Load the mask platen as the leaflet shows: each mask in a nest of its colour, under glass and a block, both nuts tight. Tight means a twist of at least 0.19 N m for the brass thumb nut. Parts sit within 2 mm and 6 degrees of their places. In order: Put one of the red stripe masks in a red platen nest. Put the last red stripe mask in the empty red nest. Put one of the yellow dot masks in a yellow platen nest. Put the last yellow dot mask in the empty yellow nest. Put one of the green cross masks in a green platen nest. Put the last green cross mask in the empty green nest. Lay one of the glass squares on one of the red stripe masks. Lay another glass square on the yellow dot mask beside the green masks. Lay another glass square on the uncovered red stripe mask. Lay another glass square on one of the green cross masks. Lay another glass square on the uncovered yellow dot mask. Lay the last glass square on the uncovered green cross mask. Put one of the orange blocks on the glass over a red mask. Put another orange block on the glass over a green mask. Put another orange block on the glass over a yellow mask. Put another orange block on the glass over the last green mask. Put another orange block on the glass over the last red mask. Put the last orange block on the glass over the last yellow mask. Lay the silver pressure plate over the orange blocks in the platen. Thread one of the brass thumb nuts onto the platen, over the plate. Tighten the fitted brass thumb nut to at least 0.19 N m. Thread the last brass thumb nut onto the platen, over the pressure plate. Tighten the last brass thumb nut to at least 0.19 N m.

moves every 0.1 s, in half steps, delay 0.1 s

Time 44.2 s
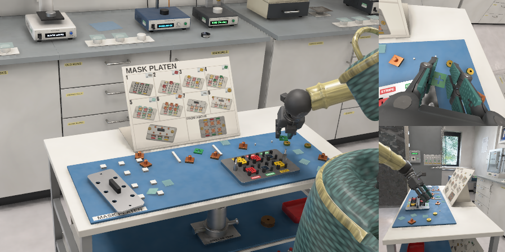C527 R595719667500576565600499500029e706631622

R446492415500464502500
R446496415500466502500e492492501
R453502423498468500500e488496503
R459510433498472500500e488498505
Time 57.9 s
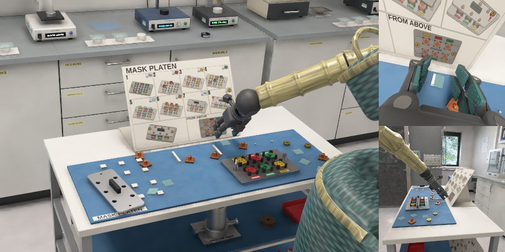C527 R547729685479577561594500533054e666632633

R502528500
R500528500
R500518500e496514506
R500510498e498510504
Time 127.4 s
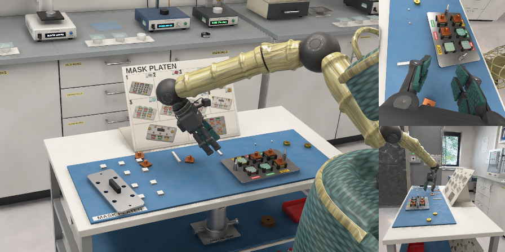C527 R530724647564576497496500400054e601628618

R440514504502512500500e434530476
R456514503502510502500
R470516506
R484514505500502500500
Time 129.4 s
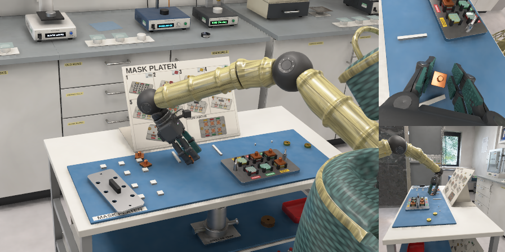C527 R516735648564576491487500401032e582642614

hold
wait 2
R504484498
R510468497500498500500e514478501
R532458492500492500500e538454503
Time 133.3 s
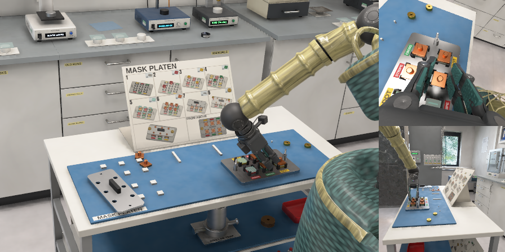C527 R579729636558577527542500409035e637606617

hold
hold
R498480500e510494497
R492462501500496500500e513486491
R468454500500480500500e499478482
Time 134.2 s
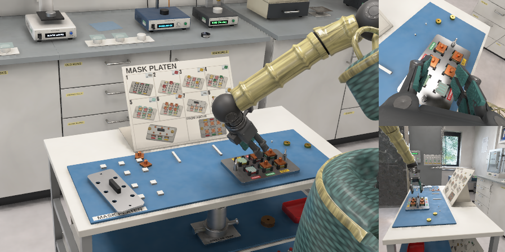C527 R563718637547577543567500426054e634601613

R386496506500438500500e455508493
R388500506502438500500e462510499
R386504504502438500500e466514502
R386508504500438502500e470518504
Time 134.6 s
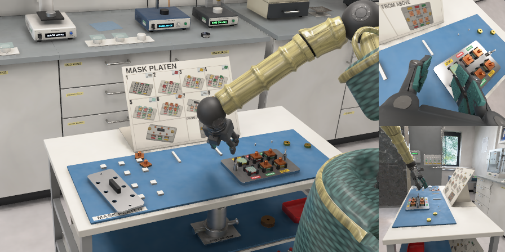C527 R539717638524576560593499464054e624602611

R386512504500436502500e476520508
R388512506500436502500e479524511
R388514504500436502500e481530515
R388516504500438502500e481534519
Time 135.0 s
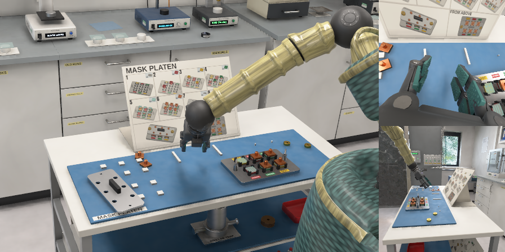C527 R514720639495577564600499509054e617607612

R390518503500438502500e483538521
R400518503500442502500e486540523
R412518502500450502500e487540521
R426516501500456504500e487536519
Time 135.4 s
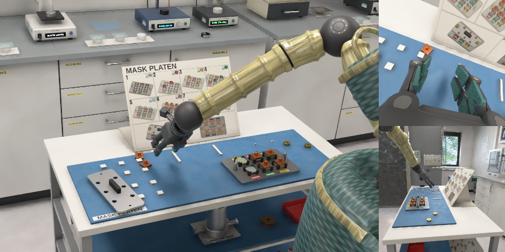C527 R491724639469577556587499550054e612615616

R438518500500464502500e489534517
R452516501500476502500
R466518502500486502500
R480514501
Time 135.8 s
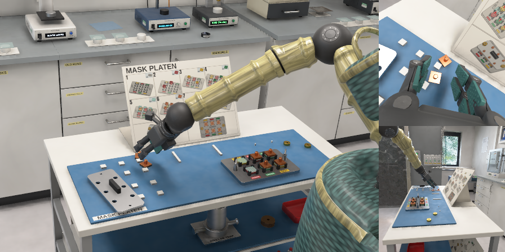C527 R479727639457577548573499568054e608622618

R492508501
R498504500
hold
hold
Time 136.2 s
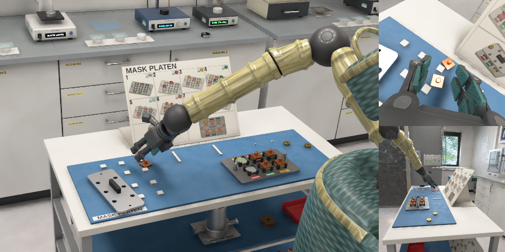C527 R477729639456576547572499569054e606623619

hold
R502516498500500500485
R502530498
R500530500e493520509
R498518500
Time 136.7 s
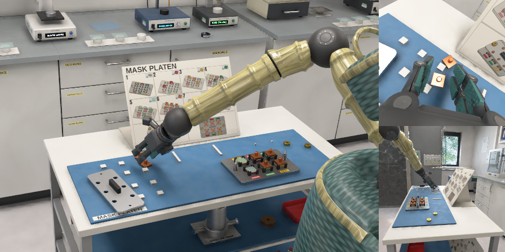C527 R477733639456576547572499569039e605626620

R500512500
R500508500
hold
R500502498
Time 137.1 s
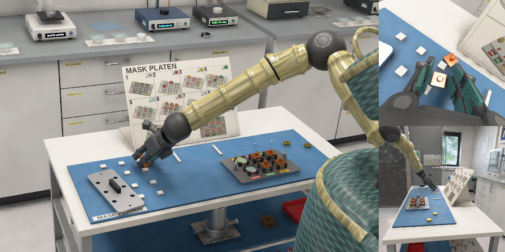C527 R477735639456576547572500569039e605627620

R500500498500500500481
hold
hold
hold
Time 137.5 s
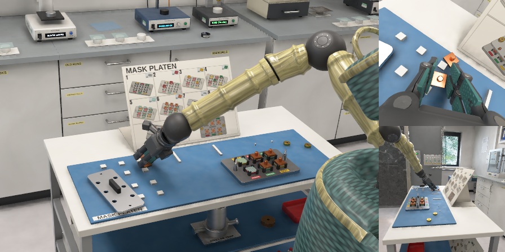C527 R477735639456576547572500569029e605627620

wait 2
R502484500
R510468499
R536458496500504500500e538468499
R564456492498506500500e556464502
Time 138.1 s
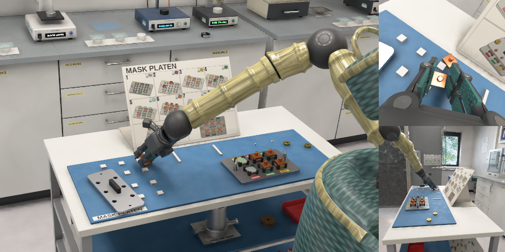C527 R479731639456576547572499569029e609623620

R582458492498508500500e570456499
R594462492500510498500e576454497
R598466489500512498500e578458497
R599468487500512498500e580460495
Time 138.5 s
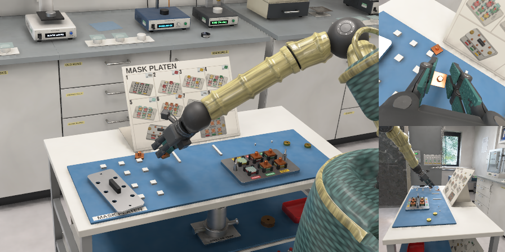C527 R494724638458576549576500565029e621616620

R601470489500510500500e582464494
R601474489500510500500e584466492
R601478489498512498500e584472490
R601480489498512498500e586476490
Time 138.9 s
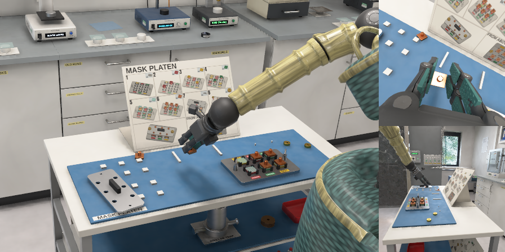C527 R516717636462576552581500559029e639608619

R603484489500512498500e588480490
R603488489500512498500e585484488
R604496491500510498500e585490488
R601504489500510498500e586496490
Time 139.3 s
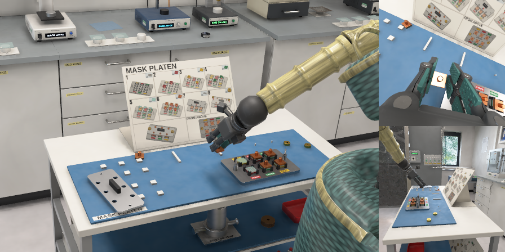C527 R541713633467576555586500551029e663604616

R594514490500510500500
R578524493500510500500
R558534494500510498500
R540540495e515522513
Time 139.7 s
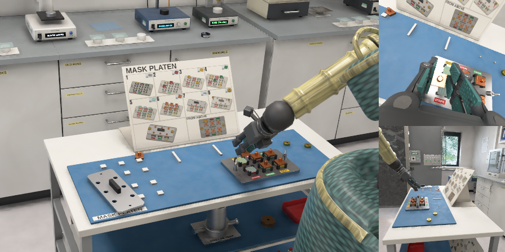C527 R558716632470576557589500546029e674605616

R522540499500504498500e505526520
R510534499e495522516
R502522498e493512511
R500510498e496504504
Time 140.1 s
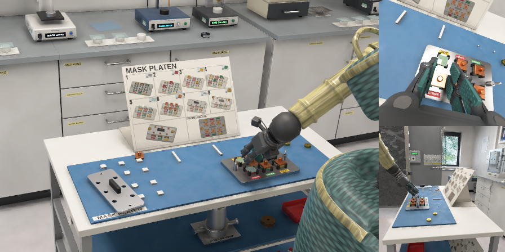C527 R564724631472577558590500543029e676610619

hold
hold
hold
hold
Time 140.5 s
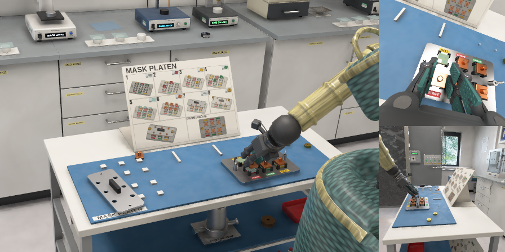C527 R564726631473576558590500543029e675610620

R498500498
R498504500
R498508500
R500510500
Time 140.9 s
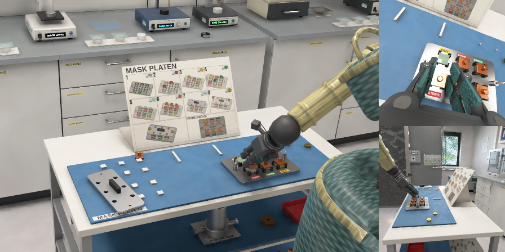C527 R564726631473577558590499543029e675610620

R500508498
R500508498
R500506500
R500504500
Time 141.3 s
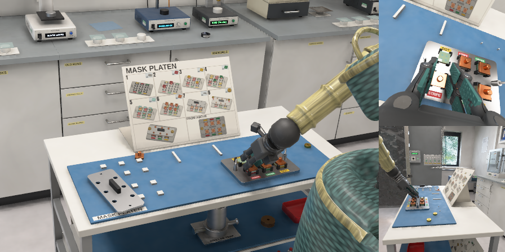C527 R564728631473576558590499543029e674611621

R500502500500502500510
R500500498500502500506
R500500498500500500500
R500500500
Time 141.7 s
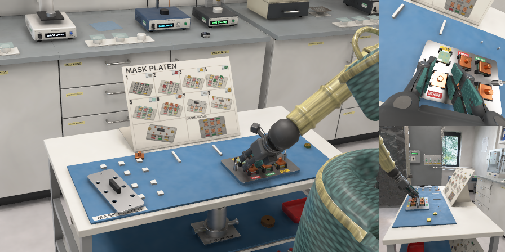C527 R564729631473576558591500543035e673612621

hold
hold
hold
R498480498
R496460500e511478483
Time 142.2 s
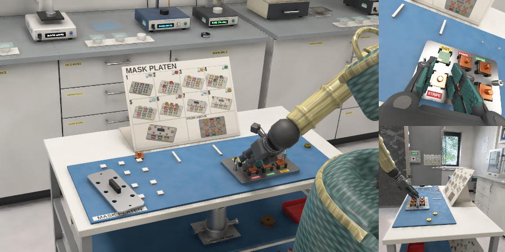C527 R564729631473576558590500543035e673612621

R478442503500504500500e497468478
R455438509500508500519e468462476
R425446517500512500500e433466483
R403460523500512500500e405476492
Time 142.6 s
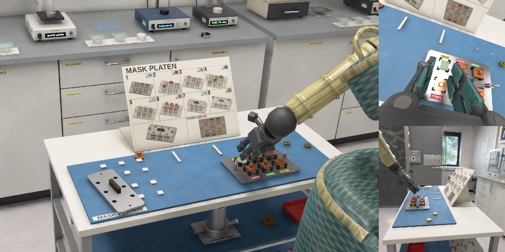C527 R559718632474576559592500540039e672605617

R393476525500512500500e392488497
R391486525500512500500e388498500
R391494525500512500500e388508500
R392502527502514500500e388516500
